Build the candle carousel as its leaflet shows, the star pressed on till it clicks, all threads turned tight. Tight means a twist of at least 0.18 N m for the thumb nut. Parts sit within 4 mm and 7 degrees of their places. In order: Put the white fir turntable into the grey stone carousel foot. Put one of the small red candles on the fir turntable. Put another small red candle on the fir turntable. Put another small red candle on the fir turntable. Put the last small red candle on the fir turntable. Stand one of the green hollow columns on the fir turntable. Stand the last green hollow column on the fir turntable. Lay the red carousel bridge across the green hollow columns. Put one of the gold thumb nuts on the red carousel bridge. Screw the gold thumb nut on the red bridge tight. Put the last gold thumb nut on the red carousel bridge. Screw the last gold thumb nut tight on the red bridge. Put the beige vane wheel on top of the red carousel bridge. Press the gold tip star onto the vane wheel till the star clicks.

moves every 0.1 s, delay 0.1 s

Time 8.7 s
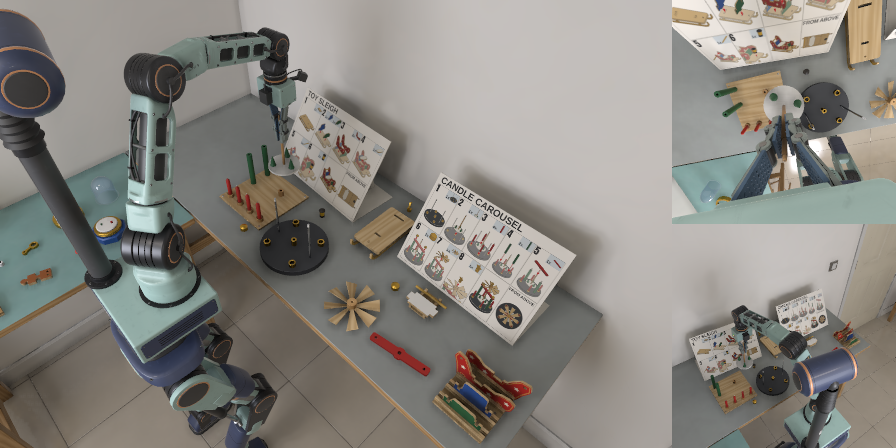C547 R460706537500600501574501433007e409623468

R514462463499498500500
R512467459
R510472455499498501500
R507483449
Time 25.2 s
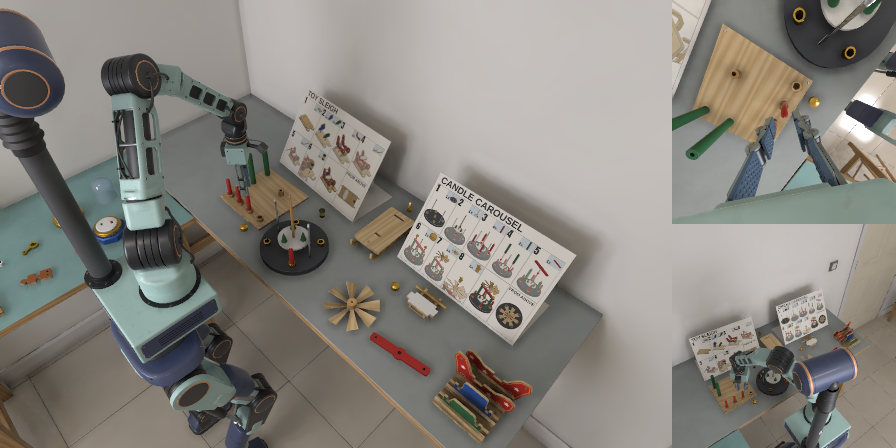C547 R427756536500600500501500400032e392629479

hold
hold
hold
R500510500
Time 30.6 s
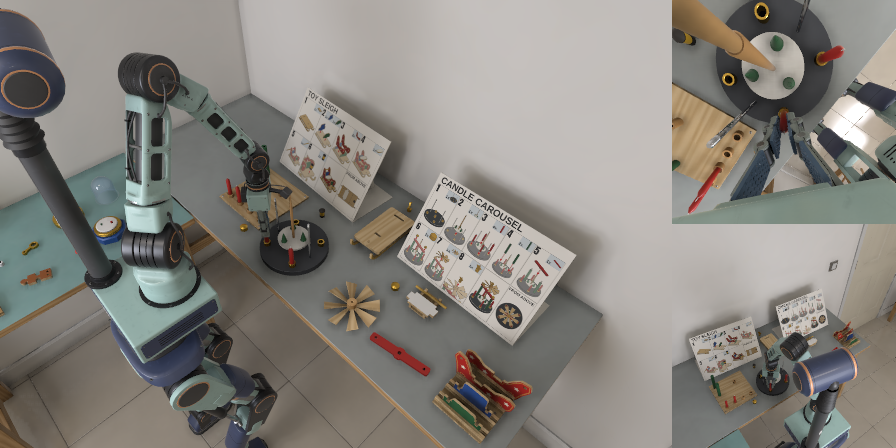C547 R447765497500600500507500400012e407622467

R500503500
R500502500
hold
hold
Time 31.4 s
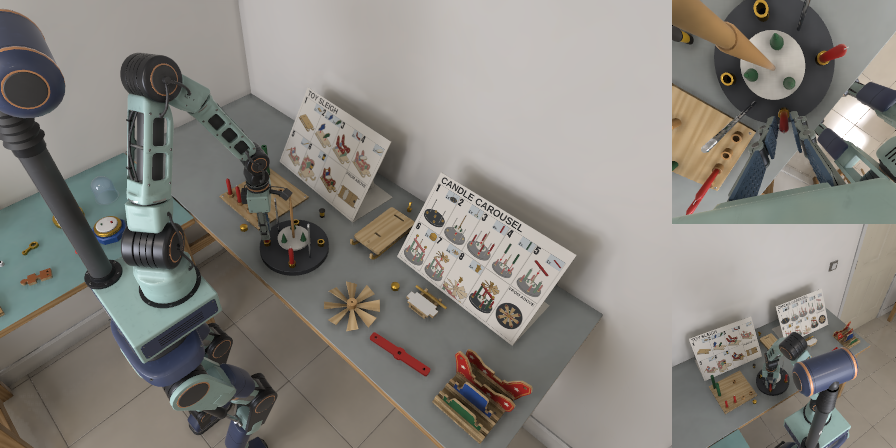C547 R447766497500600500507500400028e408622468

R500498500
R500489500
R500477500
R498464503500501500500
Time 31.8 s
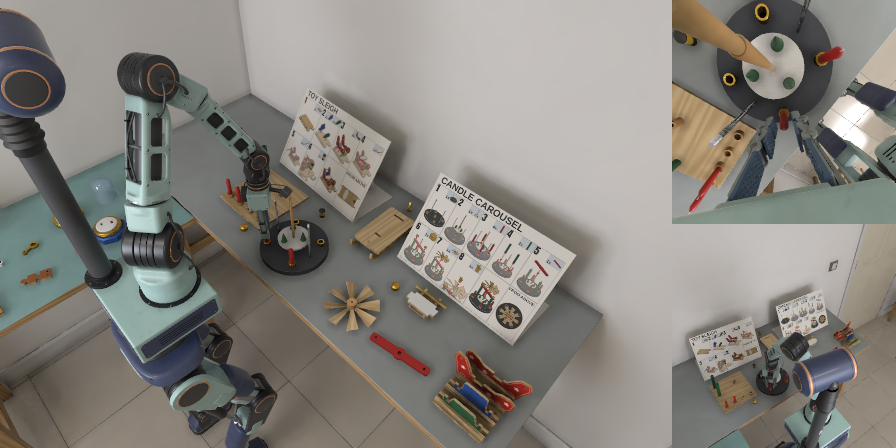C547 R447763497500600500507500400027e407622466

R497457508500502500500
R493462521500502500500
R488472535499503501500
R483484544499503500500e487506516
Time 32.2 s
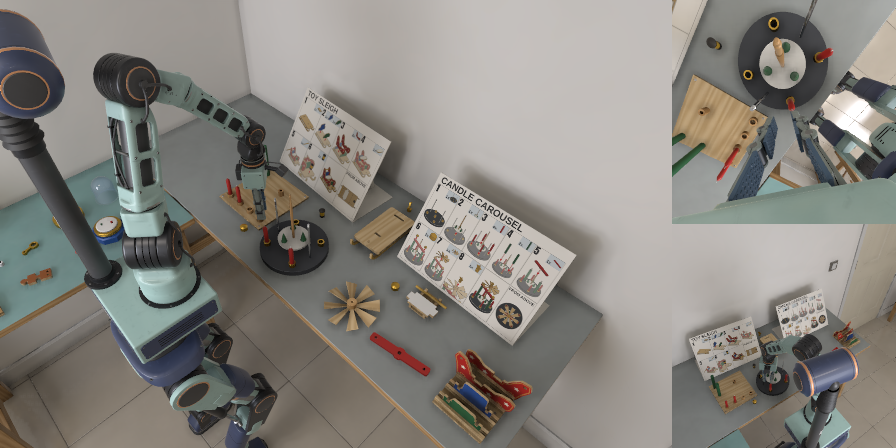C547 R444746503500600501504501400028e402616454

R479491547500502500504
R474496545500502500500
R473499542500503500500
R471504542501503500500
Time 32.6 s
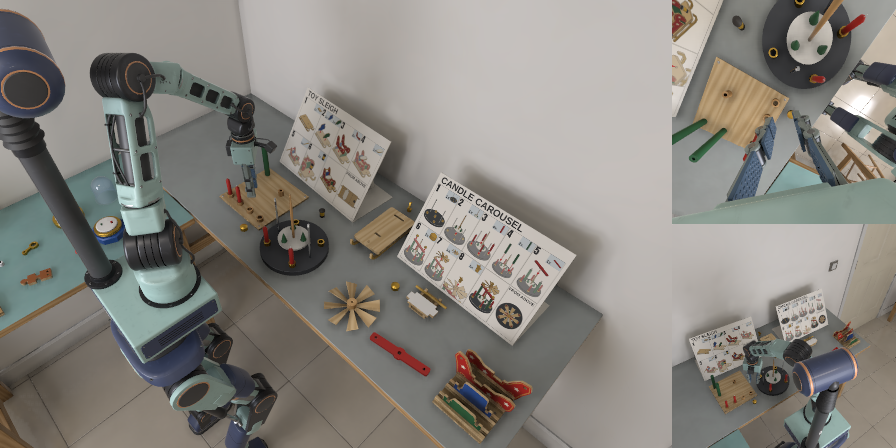C547 R434742522500600500500500400031e396619462

R470509541501502500500
R472515538500502500500
R476519533500502500500
R482523524501502501500
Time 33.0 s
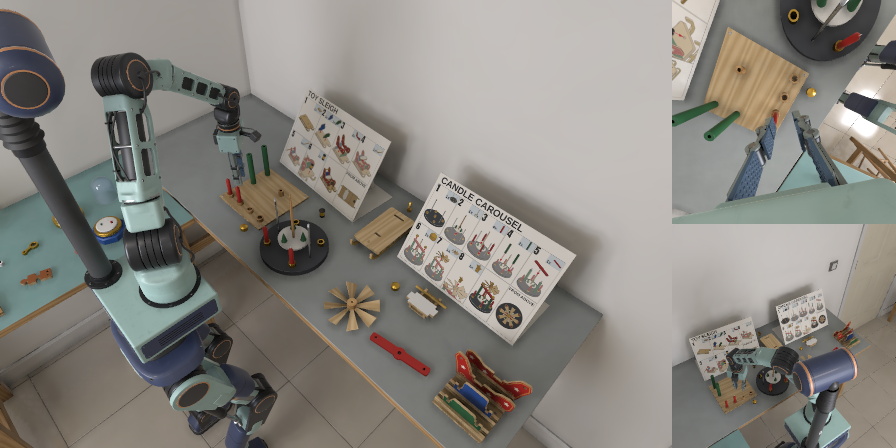C547 R421747539501600499496499400032e390626474

R489524515
R496519507
R499512502
hold
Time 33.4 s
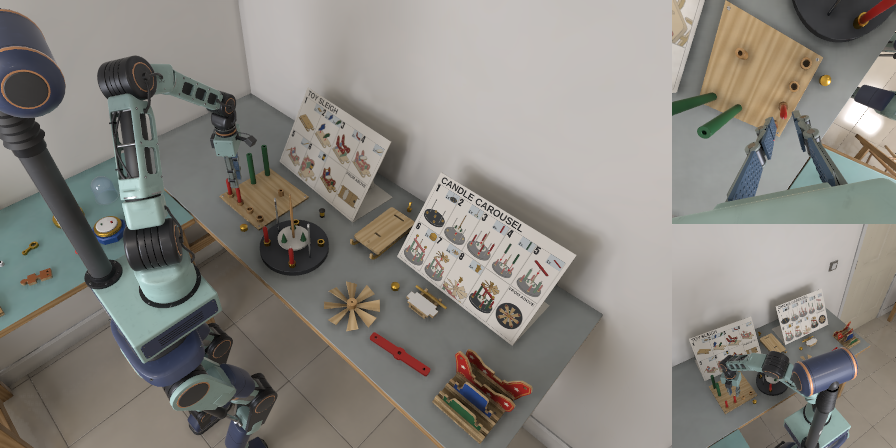C547 R417756545500600499495499400032e388632482

R501501500
hold
R500500500
R500502500
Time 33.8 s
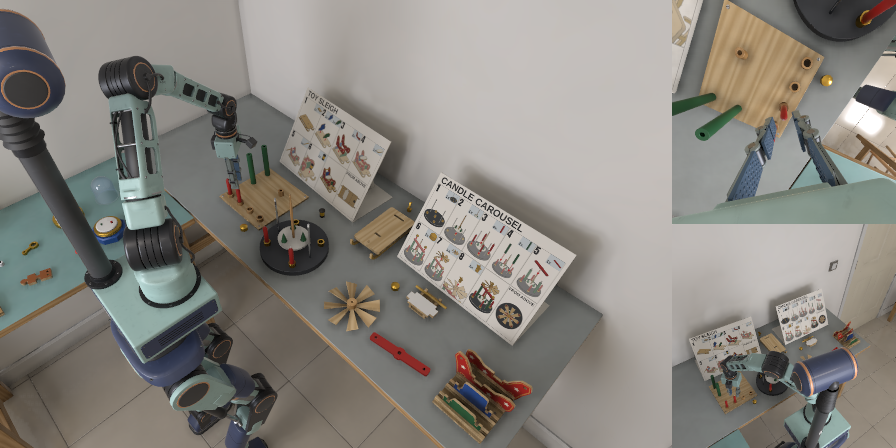C547 R417757545500600500495500400031e388633483

R500510500e496505505
R500519500501500500500
R500524500
R501523500
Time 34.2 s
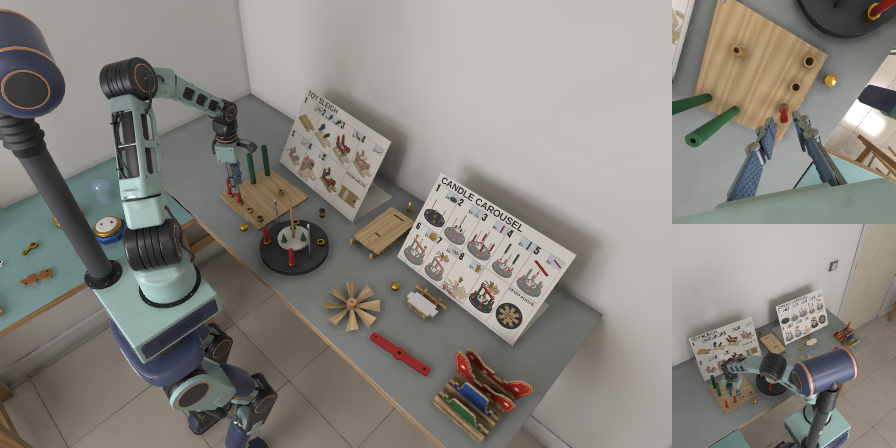C547 R417762545500600501495501400032e387635485

R500516501
R500509500
R500503500
hold
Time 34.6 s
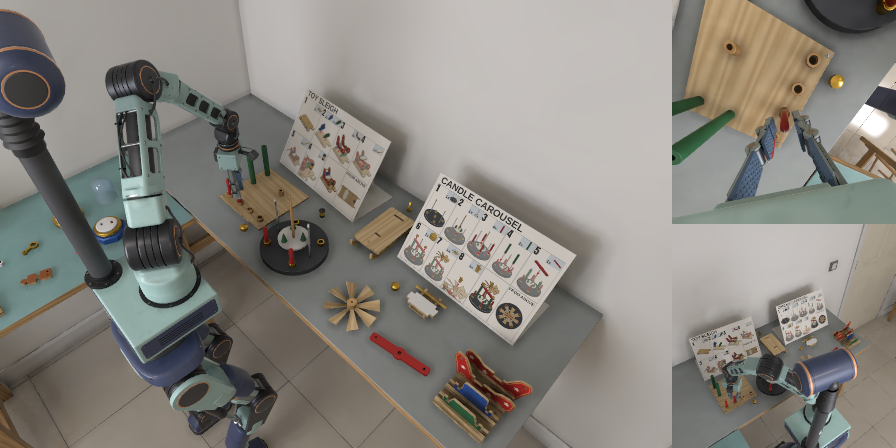C547 R417769545500600501495501400032e388638488

R500500500
R500500500500500500478
hold
hold
hold
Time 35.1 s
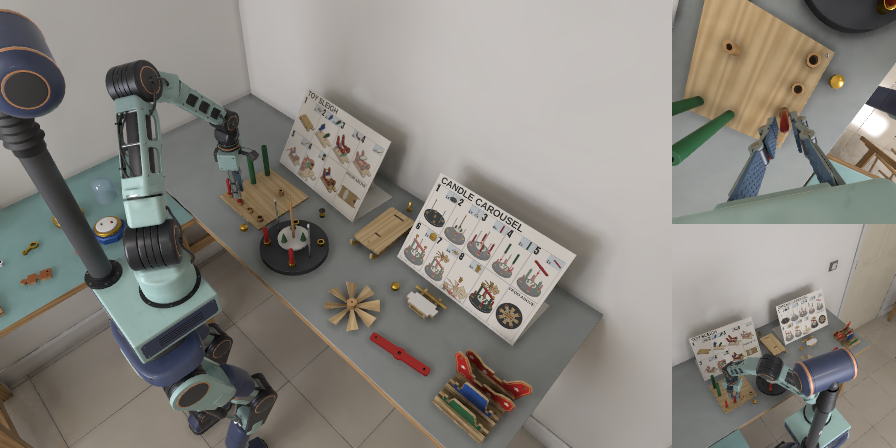C547 R417769545500600501495501400018e388638488

R500501500500500500495
hold
hold
hold
R500488500
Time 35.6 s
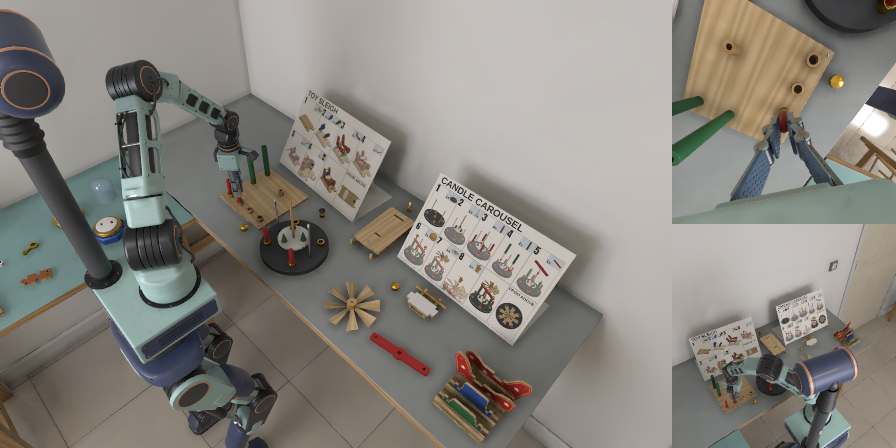C547 R417769545500600501495501400012e388638488

R502475499500499500500
R510463495500496500500
R519460490500492500500
R531465485499489500500
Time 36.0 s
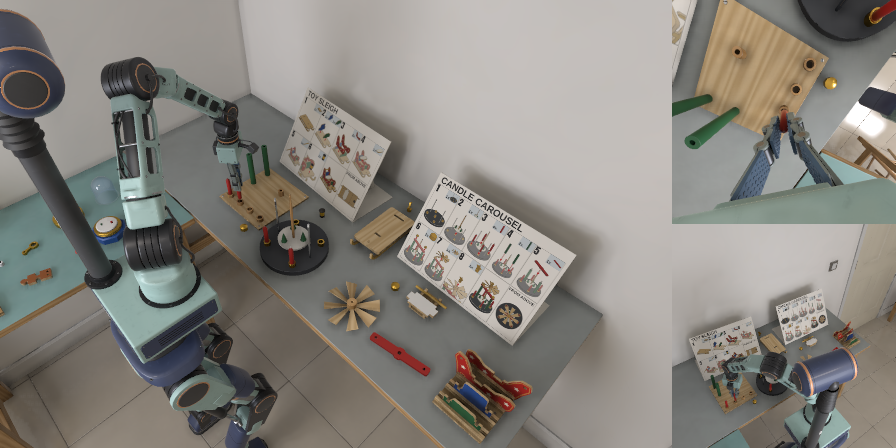C547 R419759544500600501498501400012e389633483

R539473480499487500500
R544479478499485500500
R544482477499485500500
R545484476500485499500
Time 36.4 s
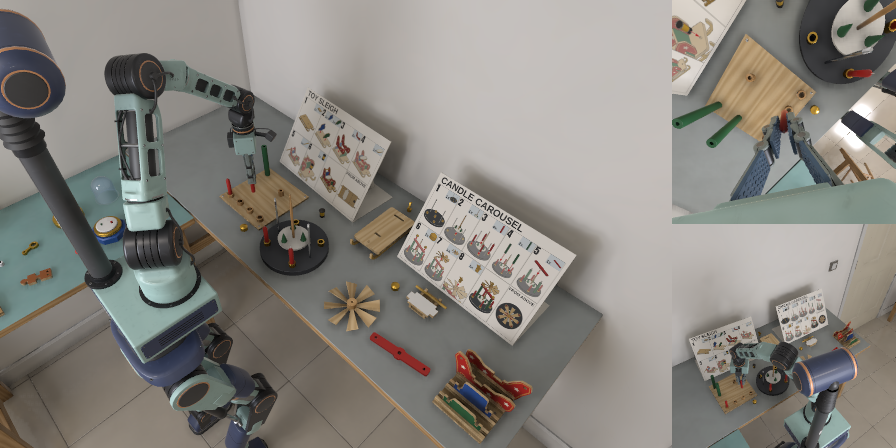C547 R435746537500600501517501401012e397626475

R545487475500486499500
R545489473500486499500
R545491472499485500500e517497493
R543495470499485500500
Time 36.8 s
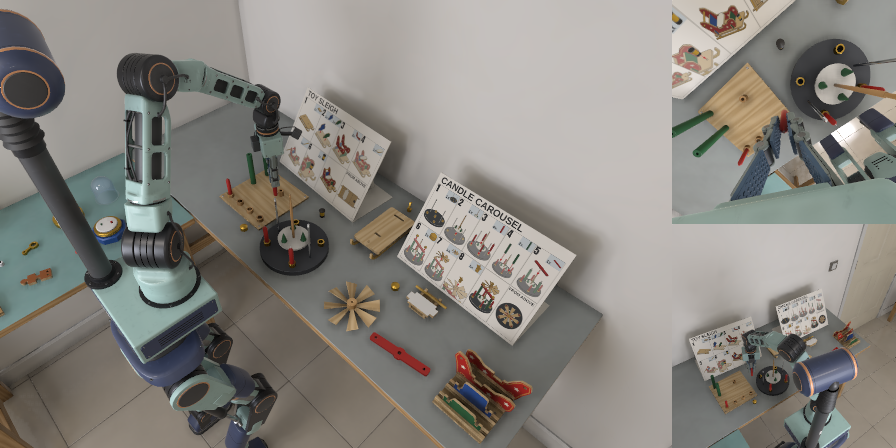C547 R455740526500600501538501408012e407623468

R542499468499485499500
R541503465500485499500
R537507464500485499500
R535514464499485499500
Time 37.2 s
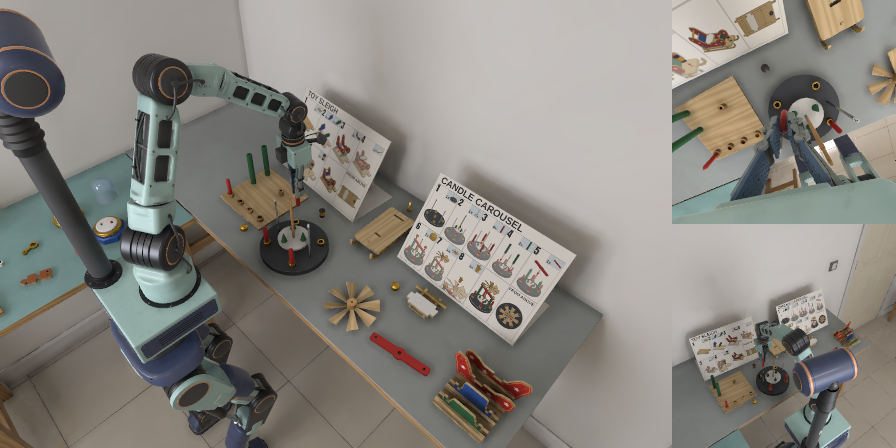C547 R473739512500600501558501418012e415622465

R531520467499486500500
R522525476500490500500
R514529485500493499500
R506528493
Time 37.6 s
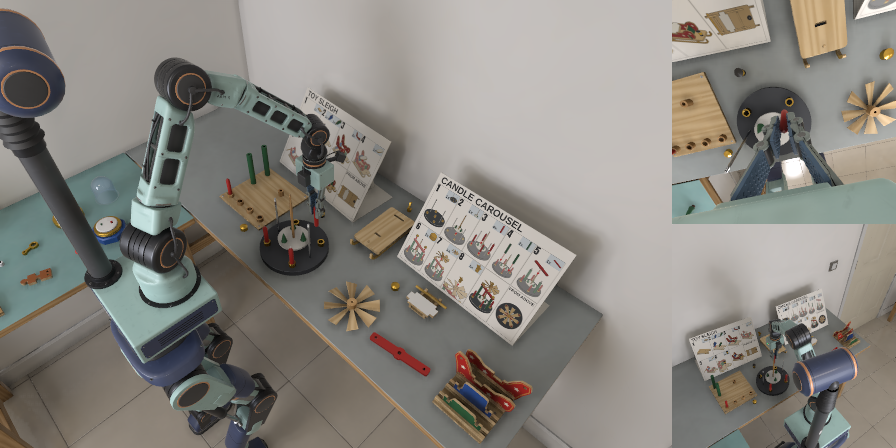C547 R487747498500600501573501431012e425625465

R502523498
R500515500
R500509500
R500505500
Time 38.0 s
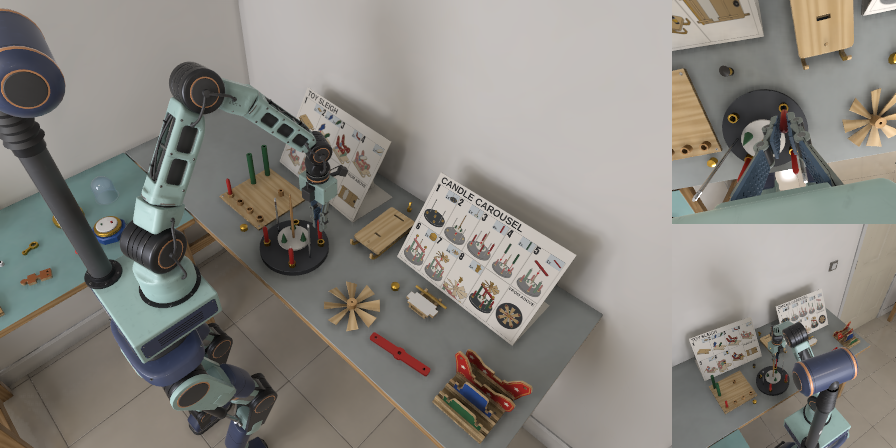C547 R489757496501600500575500434012e429628468

hold
hold
hold
R501500501500500501500
R502501502500500502500e502504504
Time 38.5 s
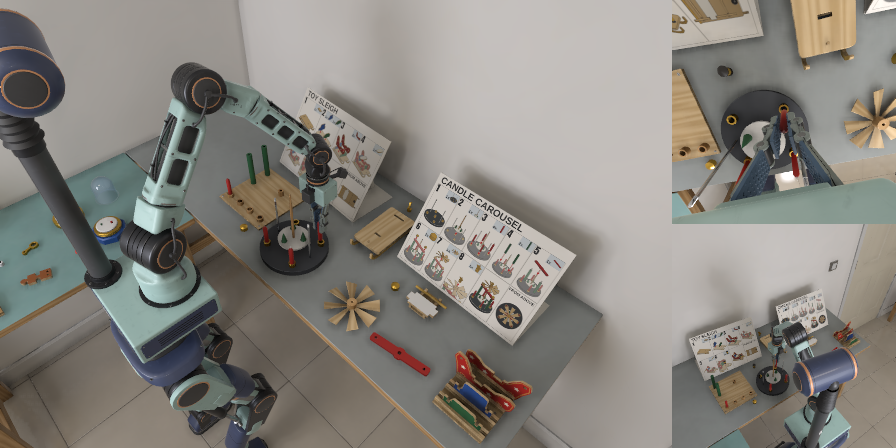C547 R489759496501600501575500433012e430629469

R502503502
R501504502
R500504500
R500505499
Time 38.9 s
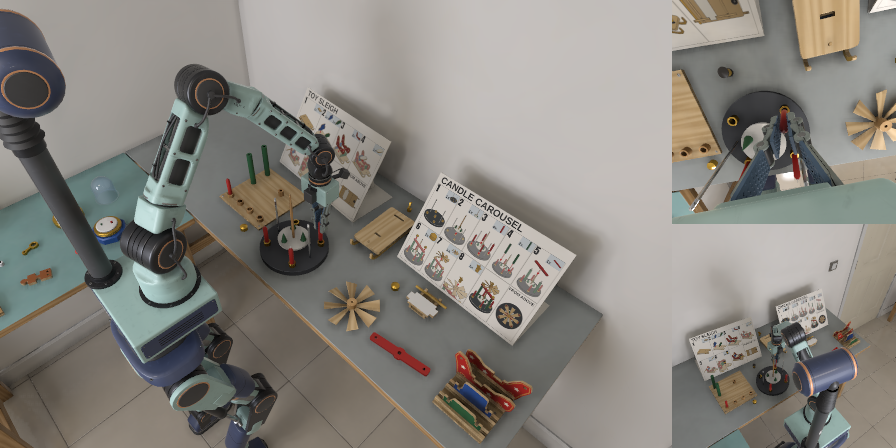C547 R489760497499600500575501433012e431630470

R500505500
R500505500
R500505500
R500505500
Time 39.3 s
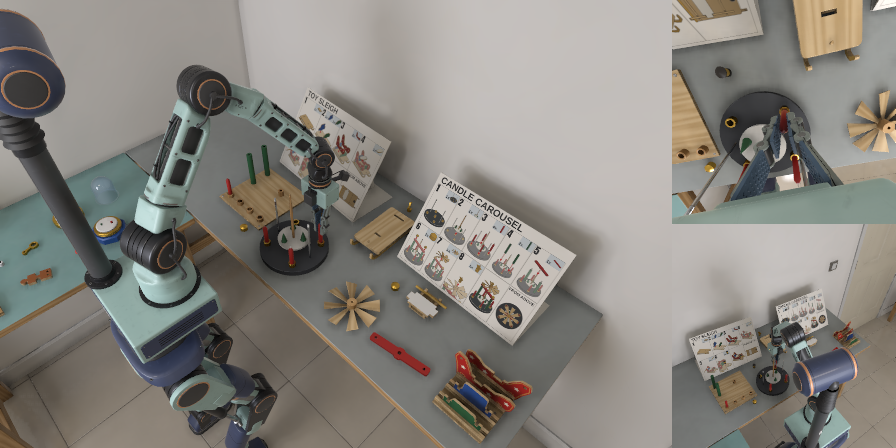C547 R489762497499600500575501433012e432631471

R500505500
R500505500
R500505500
R500505500
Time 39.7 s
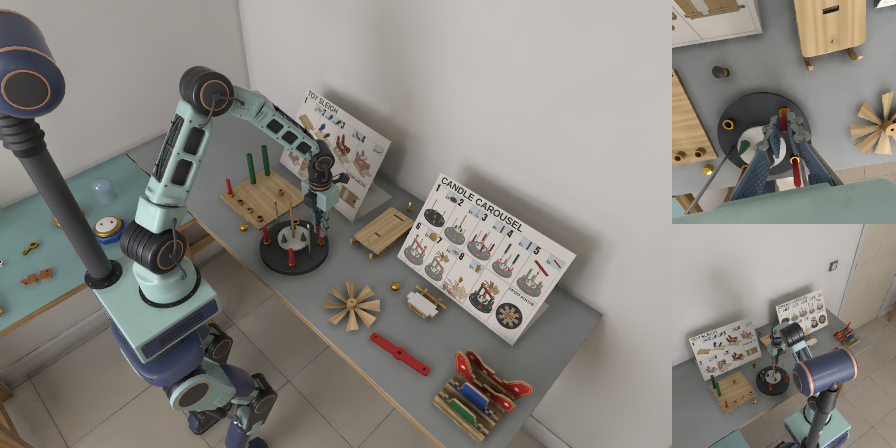C547 R489764497499600500575501434012e433632472

R500503500
R500501500
hold
hold
R500500500500500500515
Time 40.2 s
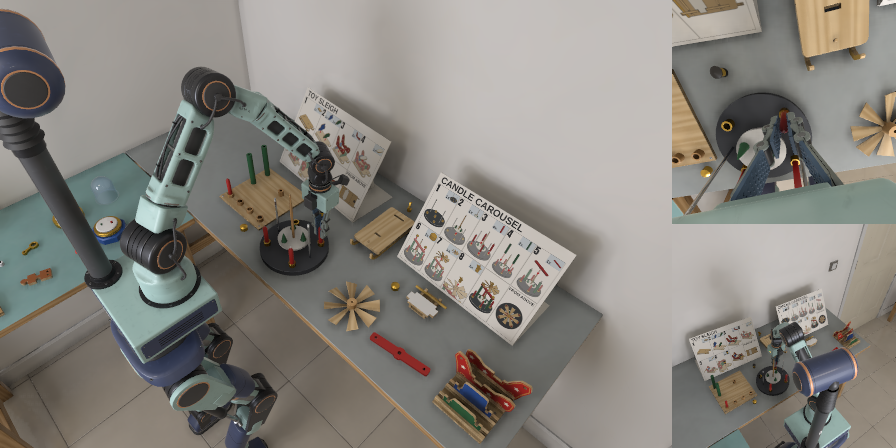C547 R489766497499600501575501433012e433633472

hold
hold
hold
R500493500
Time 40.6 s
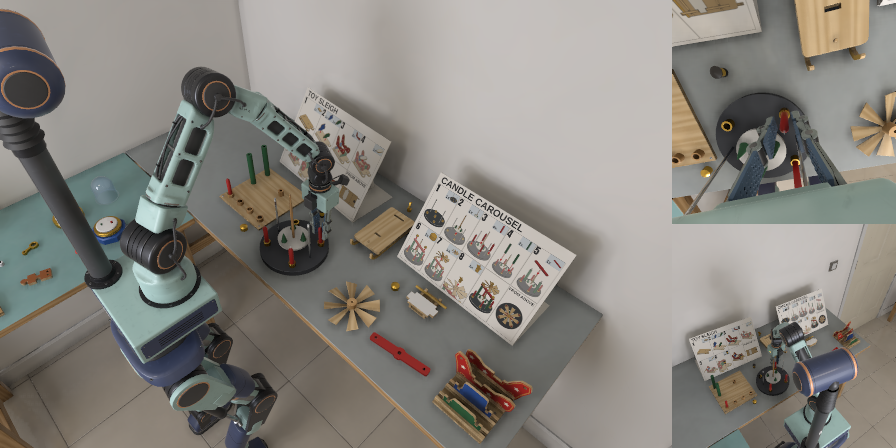C547 R489766497499600501575501433028e433633472

R500480500
R498466502
R494455505
R485456512
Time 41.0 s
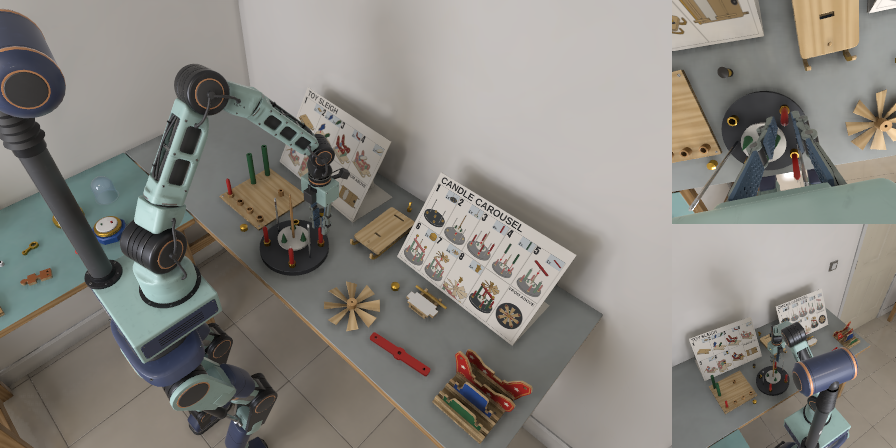C547 R489757497499600501575501434028e430629469

R473463521
R463475528
R458484532
R456490534
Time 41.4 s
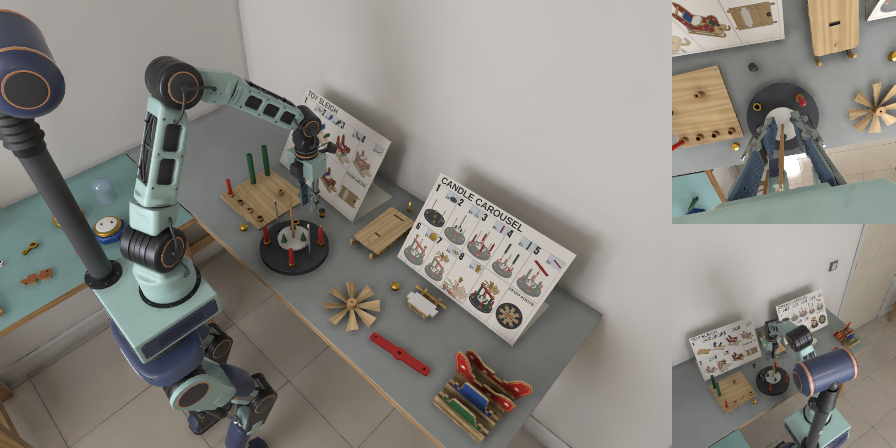C547 R478741505500600501575501434028e419622463

R456493534
R457496533e481499506
R456498533
R455500532500499500504
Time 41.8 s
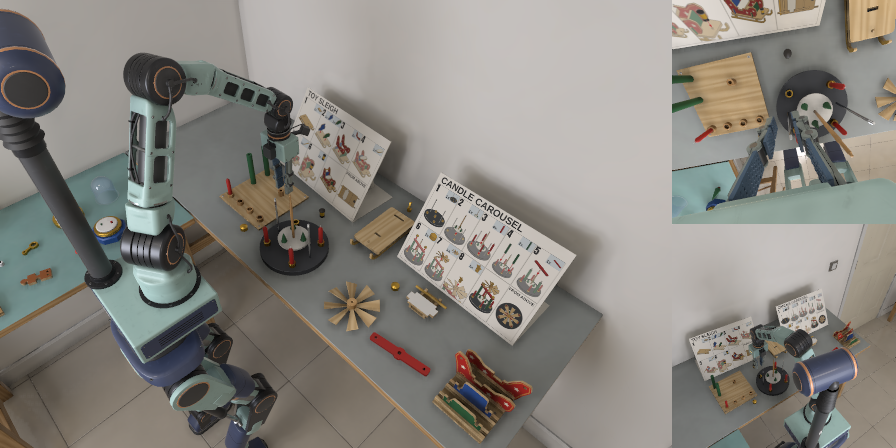C547 R459738520500600500575500433028e410621464

R455502532
R456504532
R455506532
R456509531
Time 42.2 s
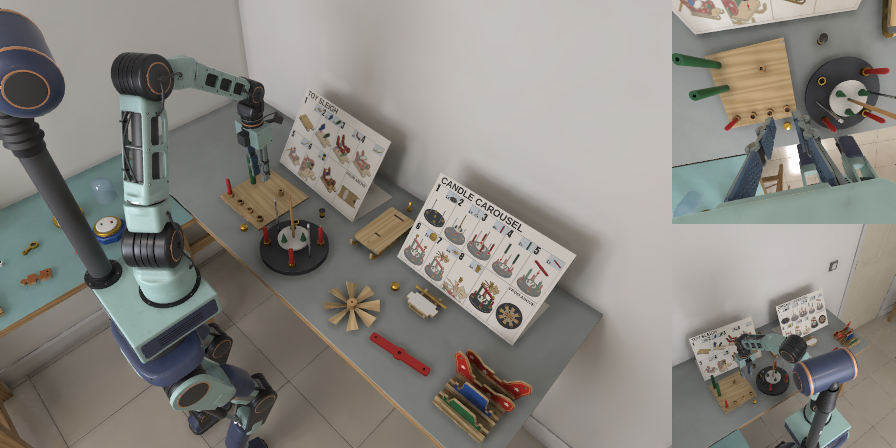C547 R439738534500600500575500434032e403622468

R456512531
R457515530
R459519528e480516521
R466523523501500500500e482517521
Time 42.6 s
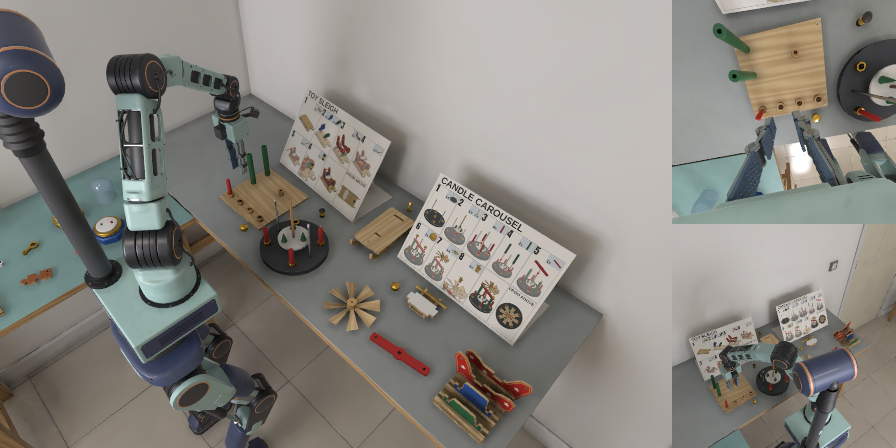C547 R419743547500600500575500434032e396627476

R476526516e489515518
R487524509e495512514
R495517504e499508509
R499510501500500500500e501504504
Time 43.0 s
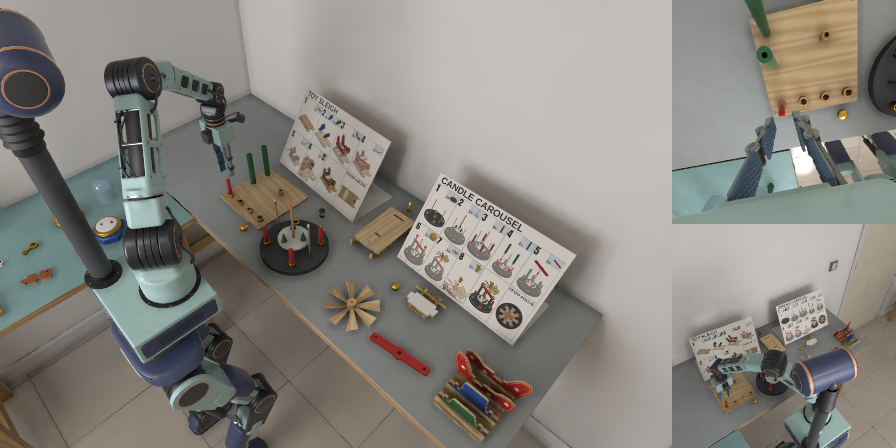C547 R408754555500600500575500434032e390634485

hold
hold
hold
hold
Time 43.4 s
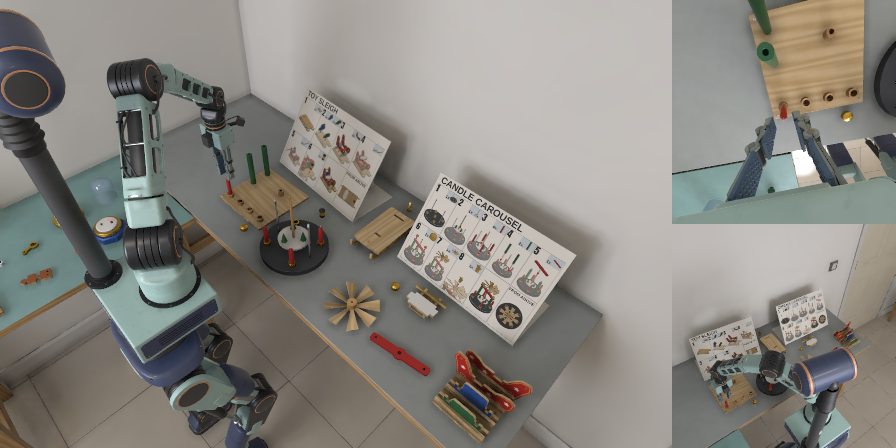C547 R407756555500600500575500434032e390635486

R501510501501500500500
R502520501
R501525500500500501500
R500524500
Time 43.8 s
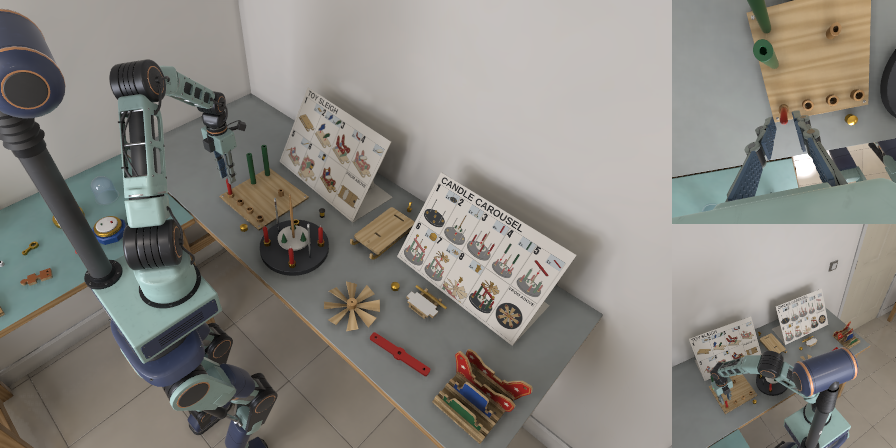C547 R408762555500600500575500434032e391637488

R500517500
R500509500
R500504500
hold
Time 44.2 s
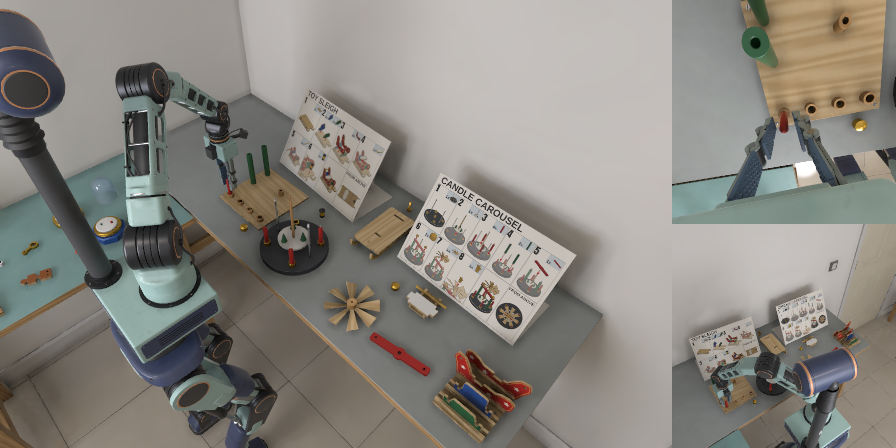C547 R408769555499600500575501434032e392640491

hold
R500499500500500500478
R500500500
hold
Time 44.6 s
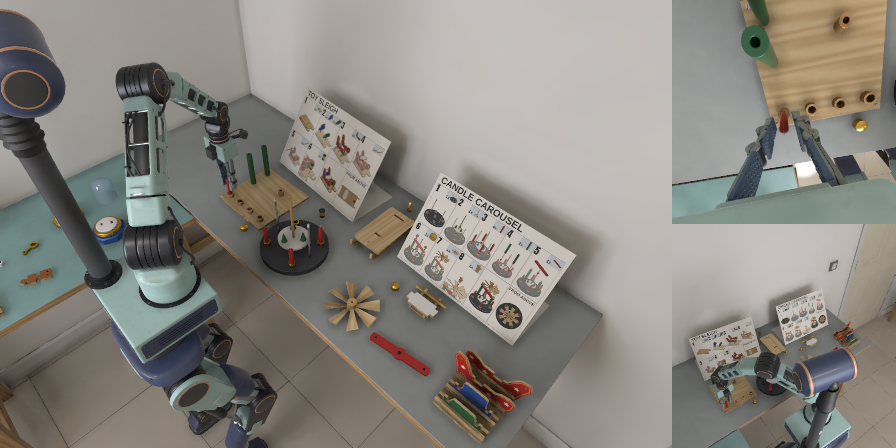C547 R408769555499600500575501434027e392641491

hold
R500500500500500500495
hold
R500500500500500500496
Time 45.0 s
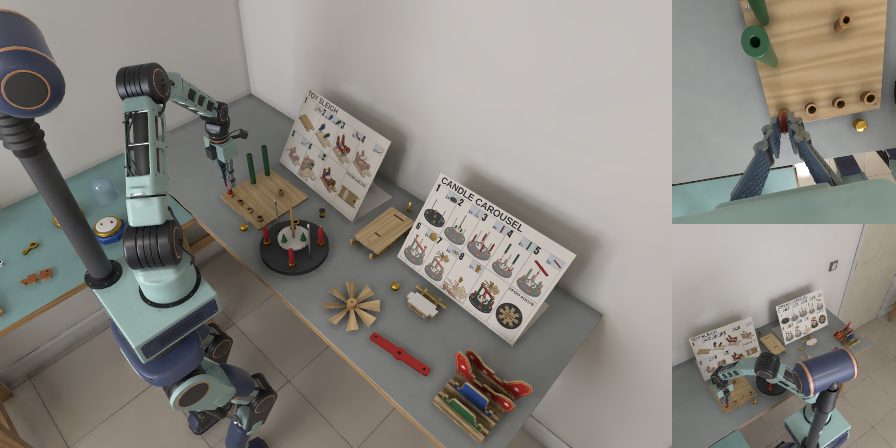C547 R408769555499600500575501434013e392641491

R500500500500500500504
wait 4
R500489500
R502476499
R507464495500498500500
R515459490500497500500
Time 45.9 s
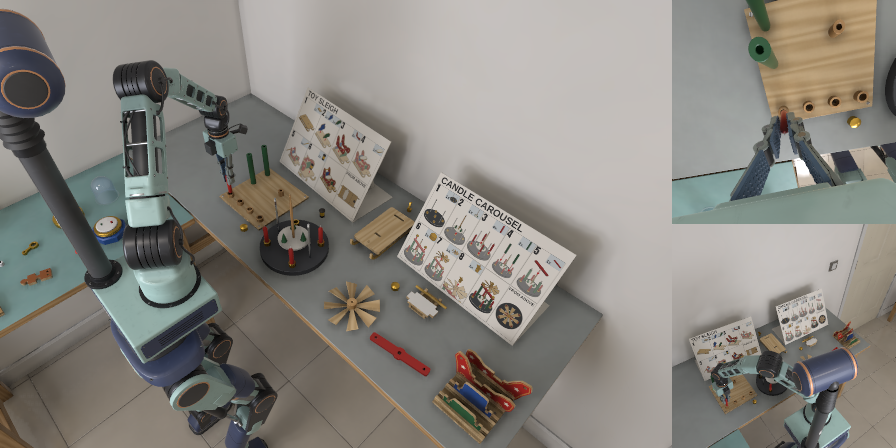C547 R408762555499600501575501434013e392638489

R525463484500496500500
R534470479499496500500
R539478475499496500500
R540482474499495500500
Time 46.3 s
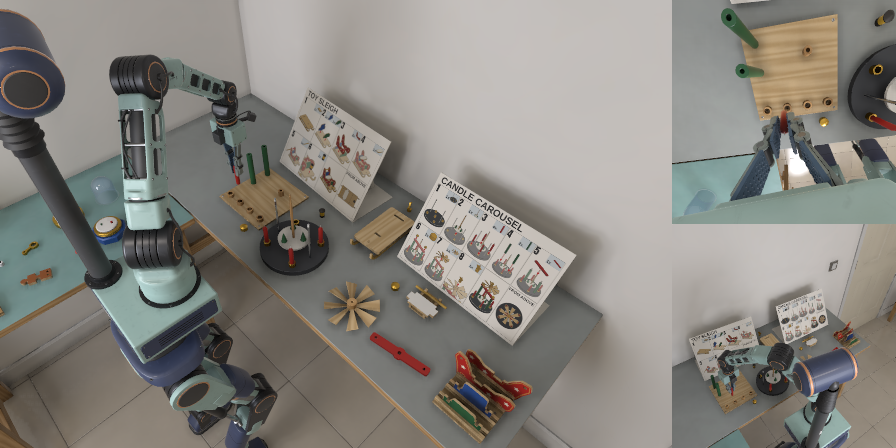C547 R420747547499600501579501439013e397629479

R541486474499495499500
R541489474499496499500e512492487
R541493474500496500500e512494489
R542497473500495500500
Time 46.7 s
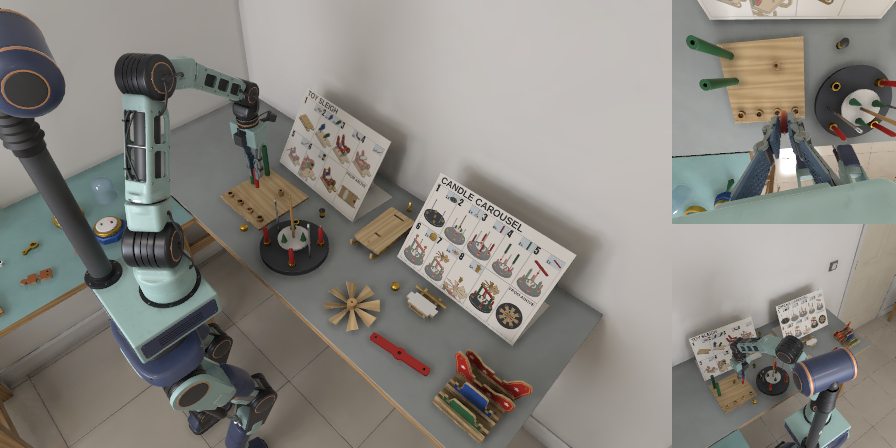C547 R439741536500600501583501445013e403624471

R543502474499495499500
R543507474499496499500
R540513475500496500500
R536517477500496500500
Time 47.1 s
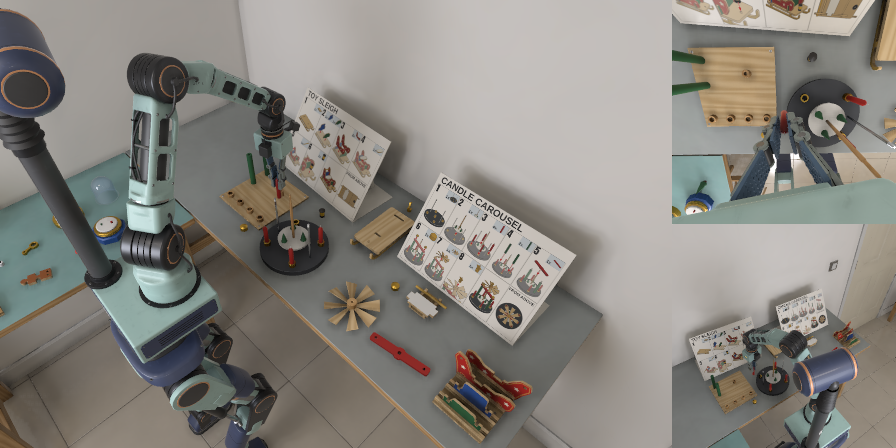C547 R458743525500600500587500450013e411623468

R526523484
R516527490500499499500
R507525496
R502521498
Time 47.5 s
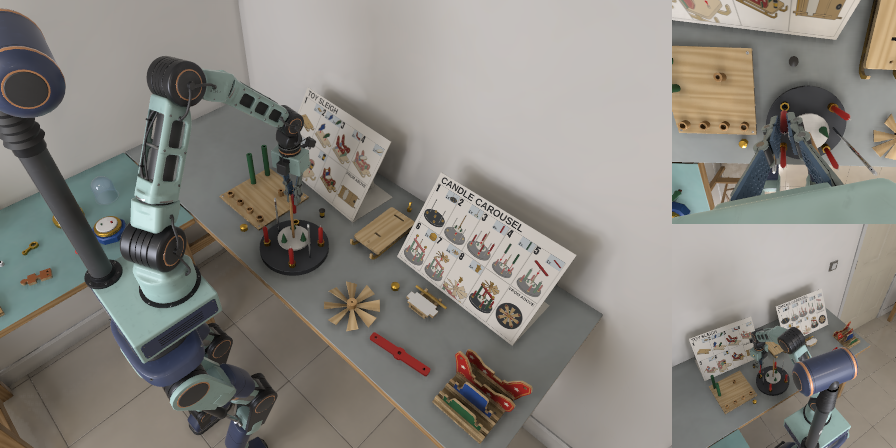C547 R468753518500600500588500453013e418626471

R500514500
R500508500
R500504500
hold
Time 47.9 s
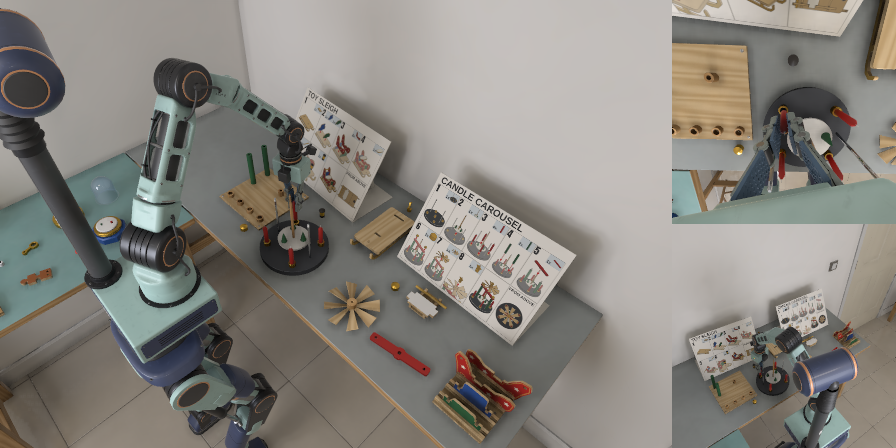C547 R468759518500600500588500453013e421629474

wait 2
R500501501
R499503502499500500500
R499505502
R500505501
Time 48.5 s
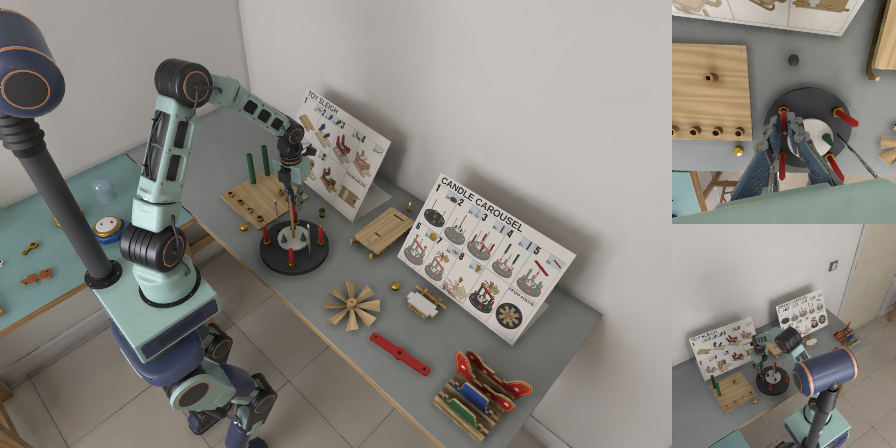C547 R468759518500600500588500453013e421629475

R500505500
R500505499
R500505500
R500505500
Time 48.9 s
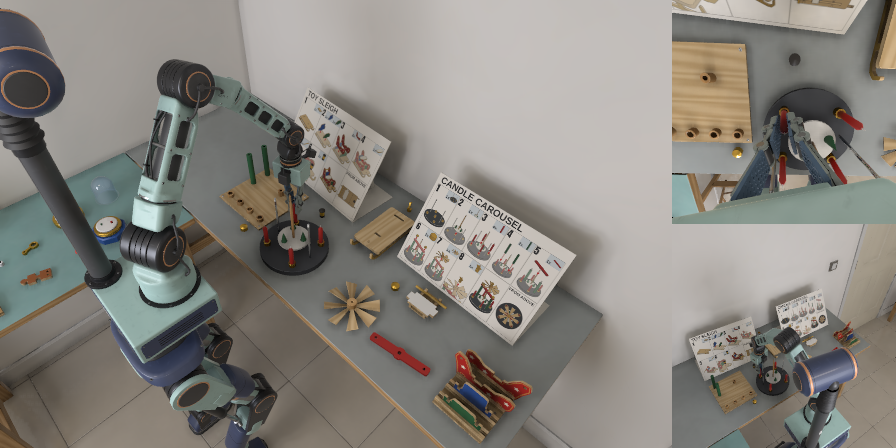C547 R468762519500600500588500453013e421631476

R500506500
R500506500
R500505500
R500505500
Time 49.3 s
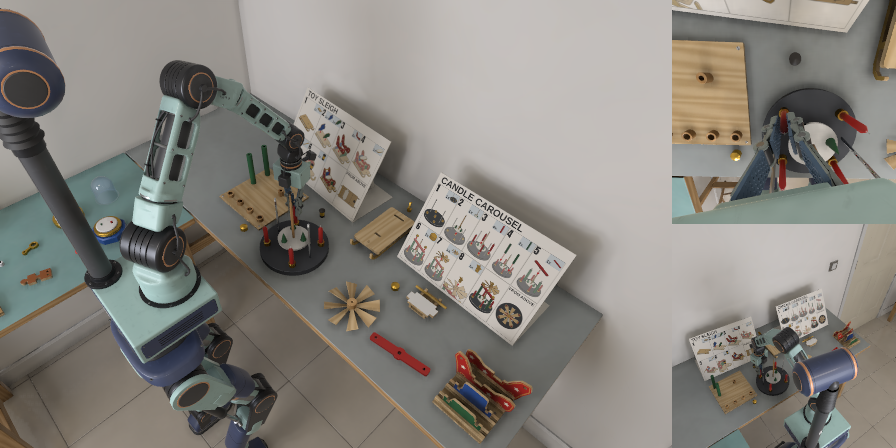C547 R468764519500600500588500453013e422632477

R500504500
hold
hold
hold
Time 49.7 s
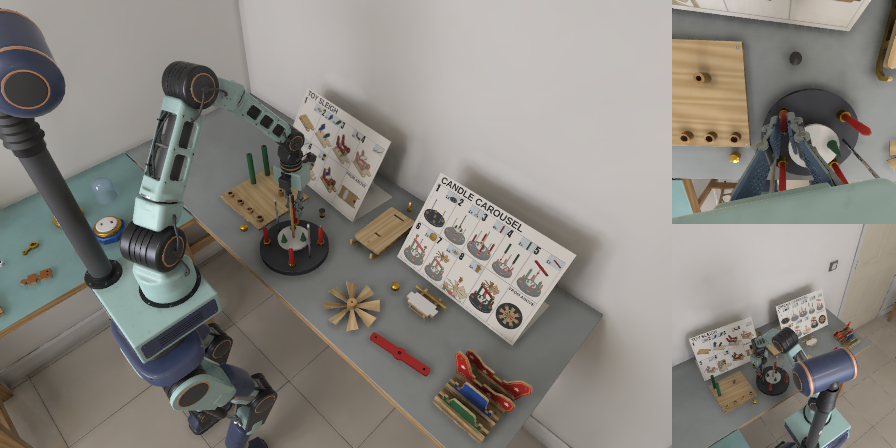C547 R468766519500600500588500453013e423632478

R500500500500500500515
hold
hold
hold
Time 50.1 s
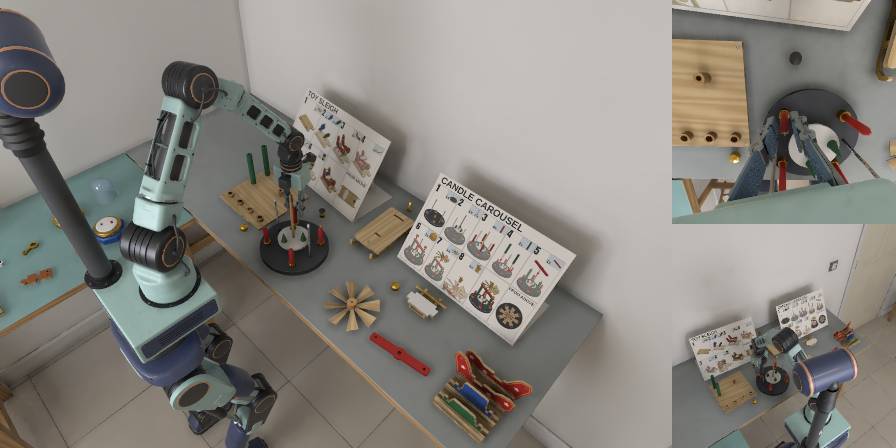C547 R468766519500600500588500453028e423632478

R500493500
R500481500
R499467502
R497456504500502500500
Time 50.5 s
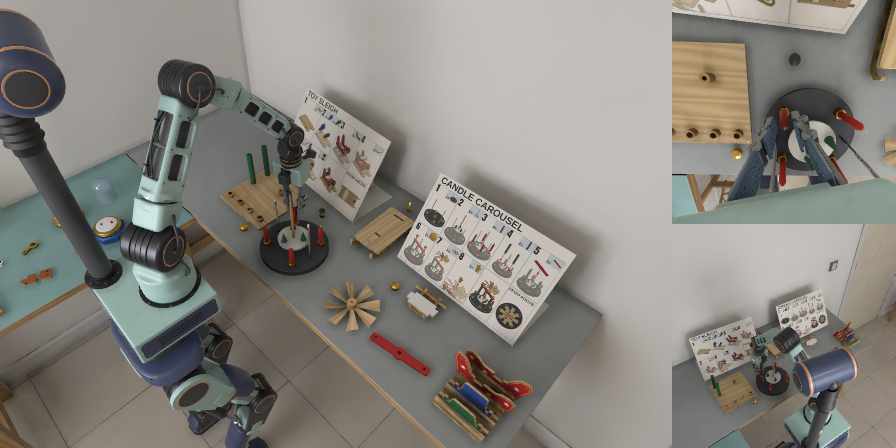C547 R468760519500600500588500453028e422631476

R492452511500505500500e480485485
R484456521500506500500
R477464531500506500500
R473472536499506500500
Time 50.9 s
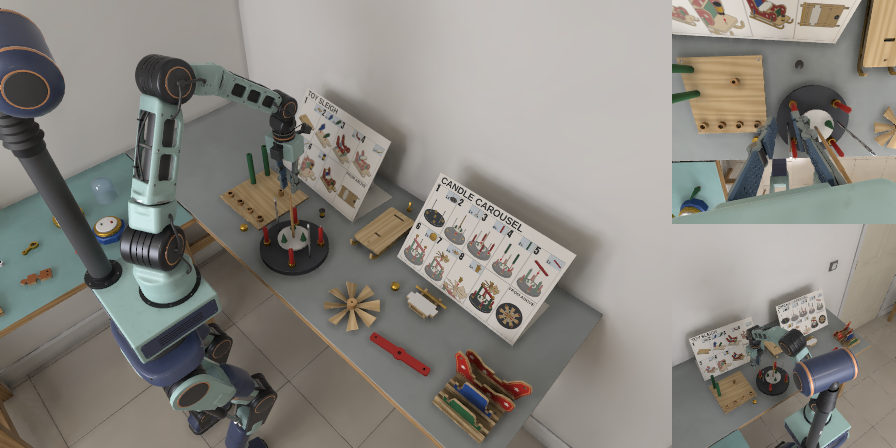C547 R463740525501600500585500447028e414624469

R471478538499506500500
R469483541500506500500
R468487542501506500508
R467491543500505501500
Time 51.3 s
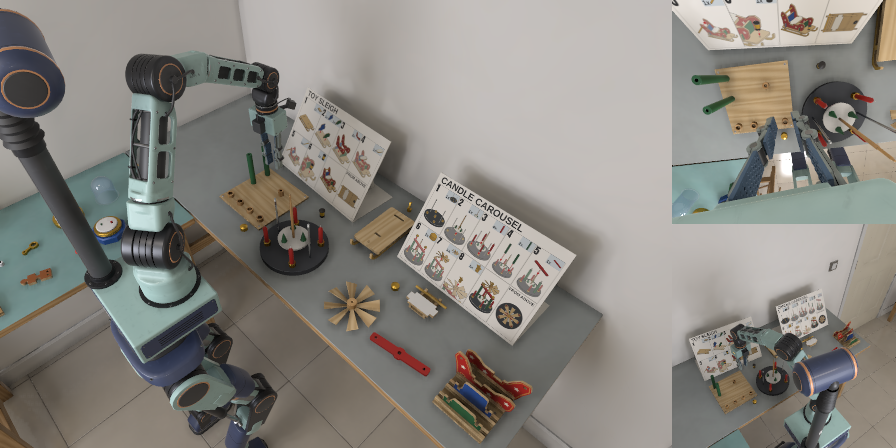C547 R450731542501600500580499440028e408625473

R467497543500505501500
R467504543501506500500
R468511541501506500500
R470517538501505500500
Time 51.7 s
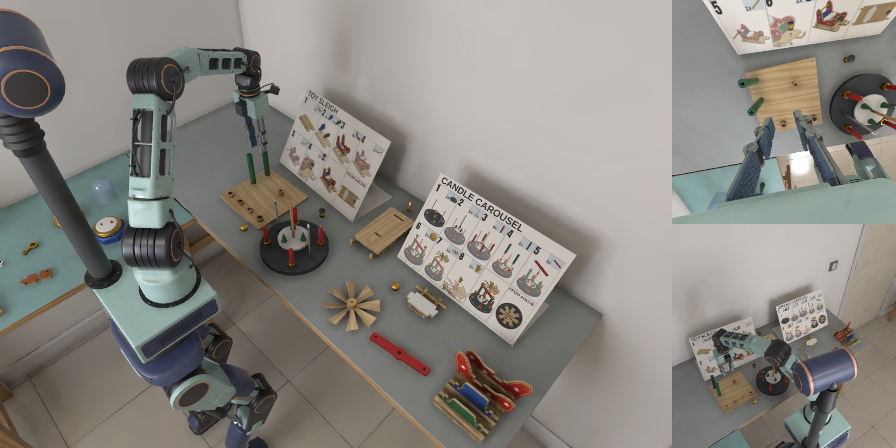C547 R435731561500600500574499433036e403632482

R476522532501504500500e489524524
R484525521
R491524512
R498517505
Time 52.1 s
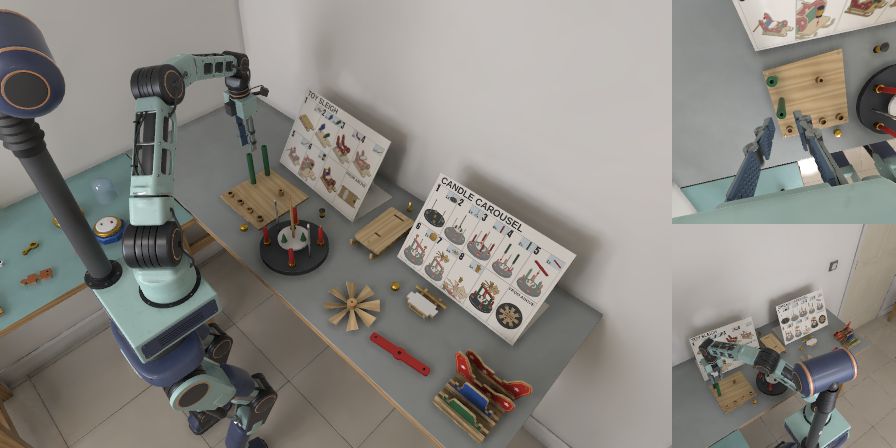C547 R425741572500600499571499430036e399642493

R500510500
hold
hold
hold
